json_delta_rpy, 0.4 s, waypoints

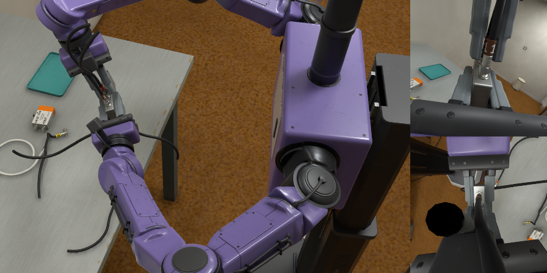R 516 11 1154, -34 9 -94, 86 44 -27, 16. L 506 4 1109, 31 -95 1, -92 -30 26, 24. Camera 231 833 2049, 4 -63 -78, -99 -11 4

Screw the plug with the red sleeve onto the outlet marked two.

{"right": {"position": {"x": 21.9, "y": -27.8, "z": 28.0}, "rotation": {"roll": 3.5, "pitch": 1.7, "yaw": -1.1}}, "left": {"position": {"x": -0.1, "y": -0.5, "z": 0.2}, "rotation": {"roll": 0.1, "pitch": 0.1, "yaw": -0.1}, "grip": 0.00}}
